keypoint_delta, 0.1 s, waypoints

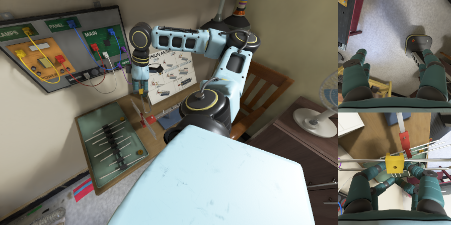R -134 362 404, -22 97 -8, 30 -1 -95, 28, tips 19 -22 130, 19 23 131, -19 6 126, -19 -6 126. L -409 305 -374, 0 100 0, 41 0 91, 112, tips 19 66 131, 19 -66 131, -19 -66 131, -19 66 131. Base. Head -66 52. Camera 1417, 0 79 62, 100 0 0

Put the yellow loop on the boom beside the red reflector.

R581573514495498465501498500t500516495i500475490m500494497r500506497 L500500500499501499499501499 B500500500 E502500
